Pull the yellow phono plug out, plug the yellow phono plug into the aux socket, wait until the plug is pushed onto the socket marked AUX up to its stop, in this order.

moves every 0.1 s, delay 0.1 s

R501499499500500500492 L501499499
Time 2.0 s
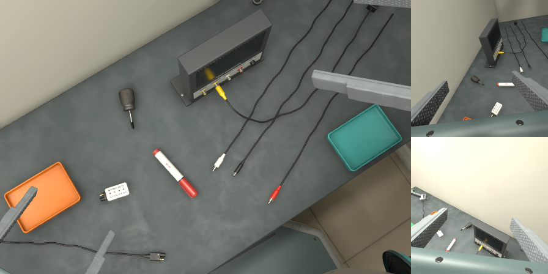C579 R539635311418546534544514588128e639658334 L446686257533548581585521452128e396727173

R500507499499502499500
R497520500498504496485
R492538503496508492500
R485553507494511488485
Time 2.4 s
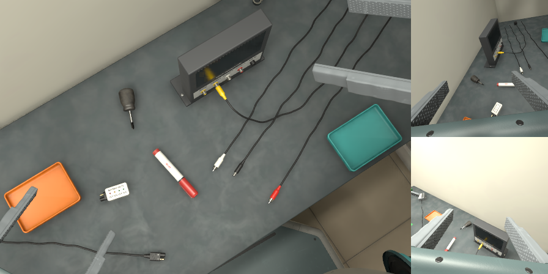C579 R538640311421549536548514587105e638658334 L446685257533548581585521452128e396727173

R479563511493514485500
R474568513492516483485e458494512
R471570512492516483500e456491510
R471570510492516484486e459488507
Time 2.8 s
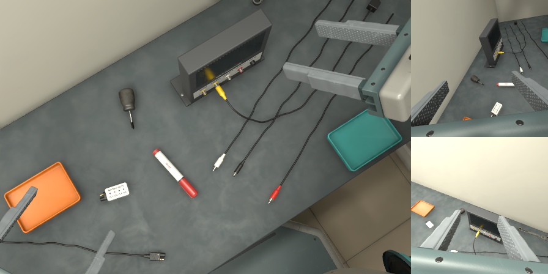C579 R530660315436564542562512577075e627656338 L446686257533548581586521452128e396727173

R472571506493515485500e458490507
R473571503493514486485e458489505
R475572501494513487500e453498507
R477573499494513487485e450504508
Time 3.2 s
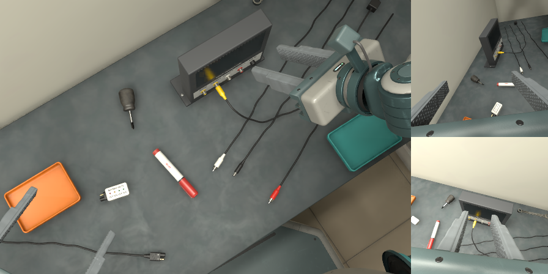C579 R521681317453576545575507566046e614653340 L446685257533548581585521452128e396727173

R479575498494512488500e450512508
R482575498494511489495e453517507
R485575498496509491500e459523507
R487575499497506494500e467532507
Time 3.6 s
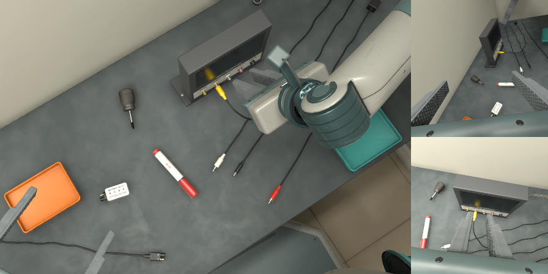C579 R515704317469584544583502556026e599657342 L446686257533548581586521452128e396727173

R489571501e476540507
R491565504e485543506
R493553506
R494541508500500500500
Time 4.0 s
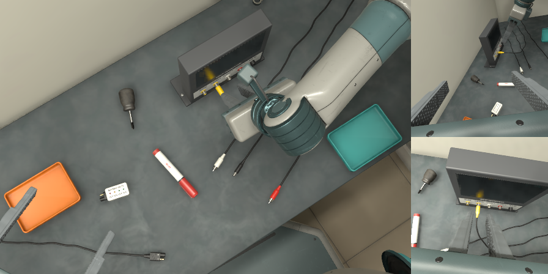C579 R511725318473586544585500553026e593669345 L446686257533548581585521452128e396727173

R495527507
hold
hold
hold
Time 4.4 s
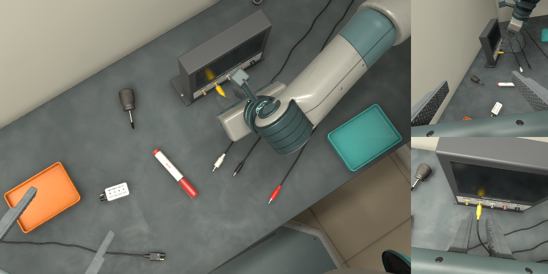C579 R510732320473586544585500553026e593674345 L446686257533548581585521452128e396727173

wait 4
R503499499
hold
hold
hold
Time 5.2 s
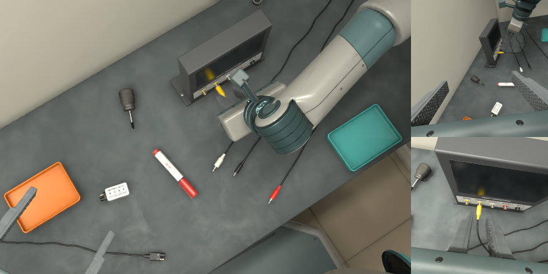C579 R510732320473586544585500553026e593674345 L446686257533548581585521452128e396727173

R501500500
R498506503
R495514507499500500500
R492521510
R492524512
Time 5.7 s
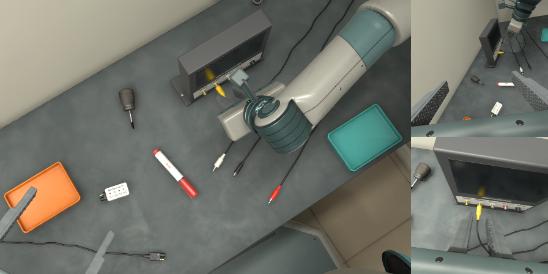C579 R509734321473586544585500553026e593677345 L446685257533548581585521452128e396727173

R493523511
R494519509
R496514506
R498509504
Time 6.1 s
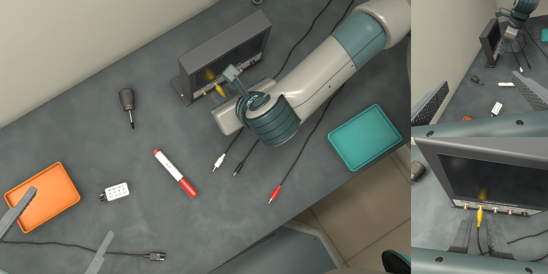C579 R507741324473586543585500553026e593682346 L446686257533548581585521452128e396727173

hold
R500502501
hold
R501500500500499500474
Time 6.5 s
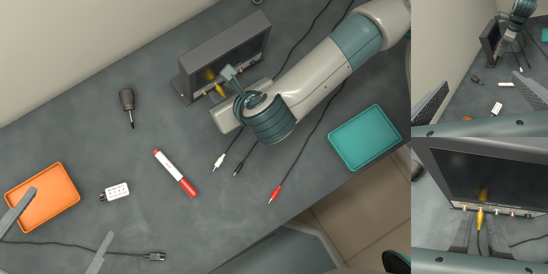C579 R506743325473586543585500553026e593683346 L446686257533548581585521452128e396727173

hold
hold
hold
hold
hold
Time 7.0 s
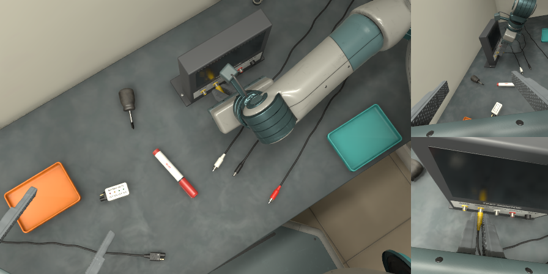C579 R506743325473586543584500554010e593683346 L446686257533548581585521452128e396727173

R503499497e500498500
R504499494e500498500
R506499491e499498500
R509499488e499500500
R511499485e500500500
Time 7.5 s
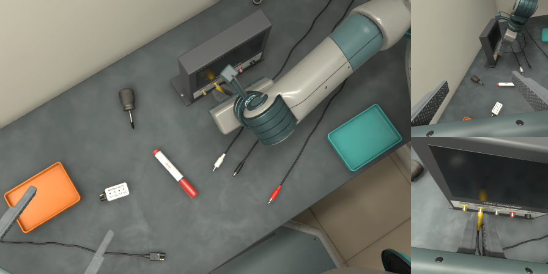C579 R506743325472586544584500554010e593683346 L445686257533548581586521452128e396727173

R511498484499500500500e499500500
R507499486e497499500
R501499491e494501500
R495500492e488501499
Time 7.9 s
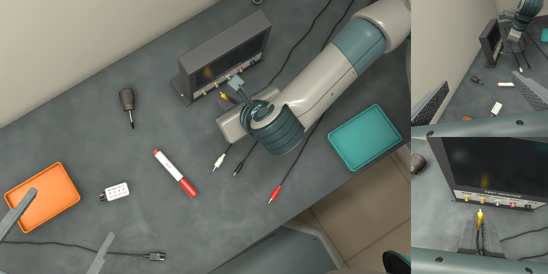C579 R509743320472586543584501554010e592682345 L446685257533548581585521452128e396727172

R491499491e483502498
R487499490e479501498
R486499490e480501498
R486499493e482501498
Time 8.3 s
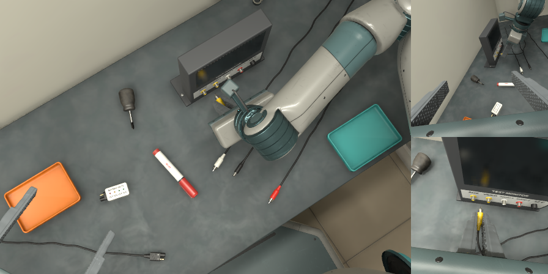C579 R505743318472586543584500554010e587682345 L446685257533548581585521452128e396727173

R489500497e487501498
R493499499
R497499500
hold
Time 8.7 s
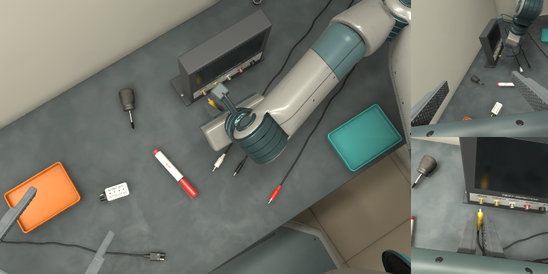C579 R502743317472586543584500554010e583682345 L446686257533548581585521452128e396727173

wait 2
R500500501
R499500503
R498500505
R497499506
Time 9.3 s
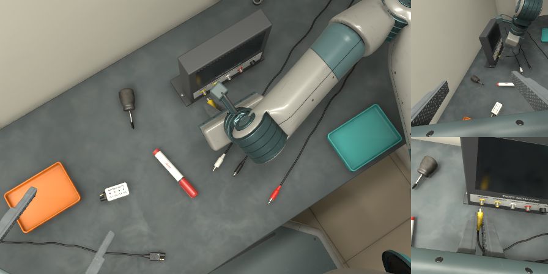C579 R501743317472586543584500554010e583683345 L446686257533548581585521452128e396727173

R497499507
R496499507
R496499507
R496499508
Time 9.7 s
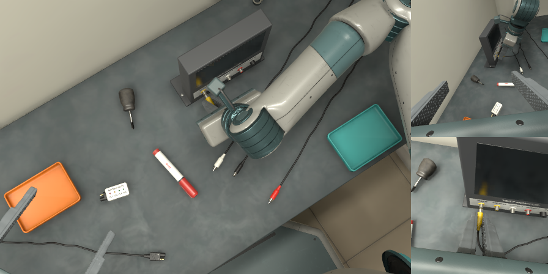C579 R500743319473586543584500554010e584683345 L446685257533548581585521452128e396727173

R495499508
R495499509
R495500510
R494500511
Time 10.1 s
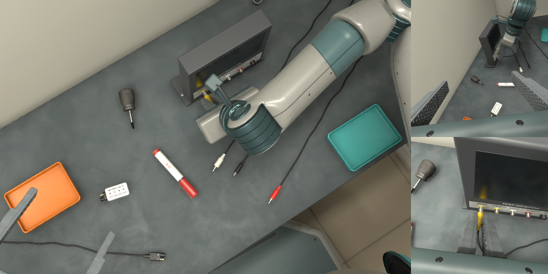C579 R500743320473587542584500554010e584683345 L446685257533548581585521452128e396727173

hold
hold
R497500507
R498500505
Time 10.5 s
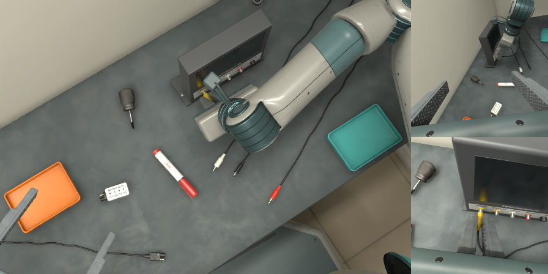C579 R499743321473587542584500554010e584683345 L446685256533548581585521452128e396727173

R499499503
R500499501
R501499499
R502499498
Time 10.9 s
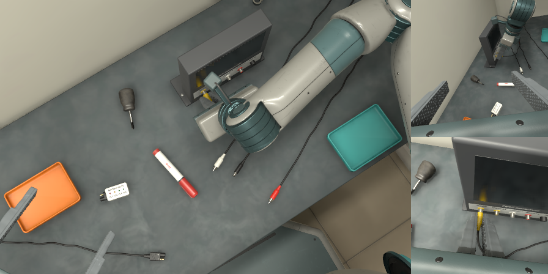C579 R499743321473586542584500554010e584683345 L446686257533548581585521452128e396727173

hold
R502499498
hold
hold
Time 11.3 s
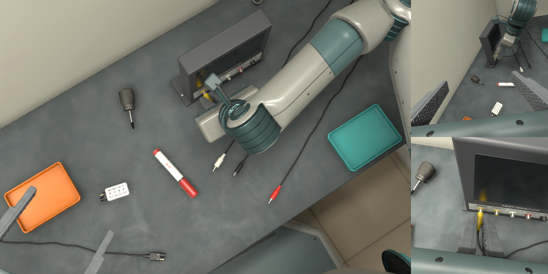C579 R499743321472586543584500554010e584683345 L446686257533548581586521452128e396727173

R502499498500500500516
hold
hold
hold
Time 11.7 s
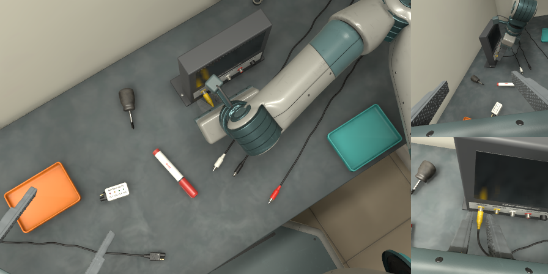C579 R500743320472586543584500554026e584683345 L446685257533548581585521452128e396727173

R502496498
R504491495
R507481491500500500506e498484499
R511469485
R514458481500500500513
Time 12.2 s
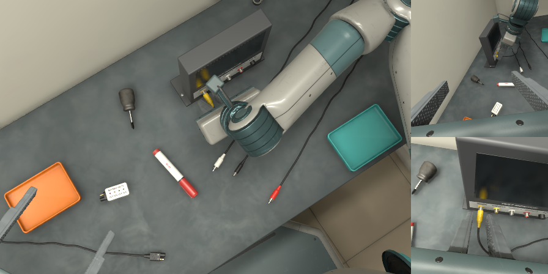C579 R501740319472586543585500553032e584680345 L446686257533548581585521452128e396727173

R516449478
R515447479500500500510e499455495
R513451482e502448493
R510462487e504451492
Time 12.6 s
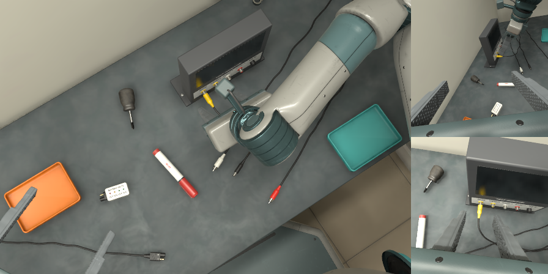C579 R504726313472586543584501554054e583667343 L446686257533548581585521452128e396727173

R507476492
hold
R503496498
hold
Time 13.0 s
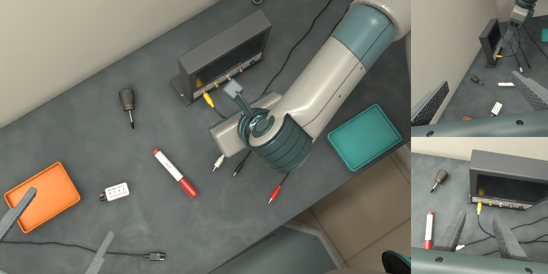C579 R506719310472586543584500554054e584659342 L446685257533548581585521452128e396727173

hold
hold
hold
hold
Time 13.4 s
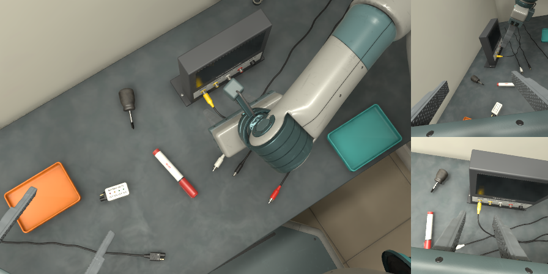C579 R506718310472586543584500554054e584659342 L446685257533548581585521452128e396727173

hold
hold
hold
hold
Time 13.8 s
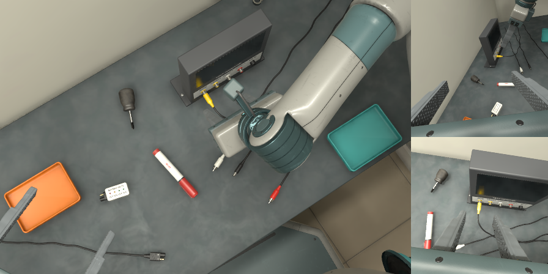C579 R506718310472586543584500554054e584659342 L446686257533548581585521452128e396727173

hold
hold
hold
hold
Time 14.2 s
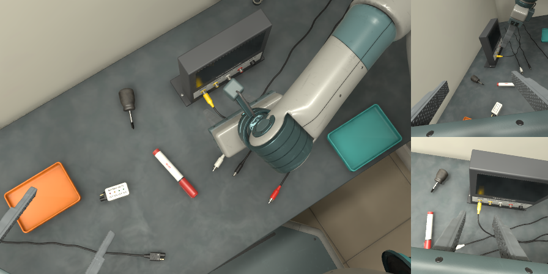C579 R506718310472586543584500554054e584659342 L446686257533548581585521452128e396727173

hold
hold
hold
hold
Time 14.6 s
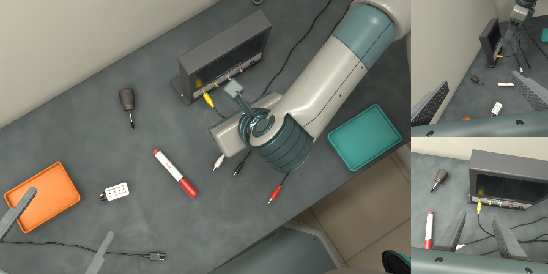C579 R506718310472586543584500554054e584659342 L446686257533548581585521452128e396727173

done
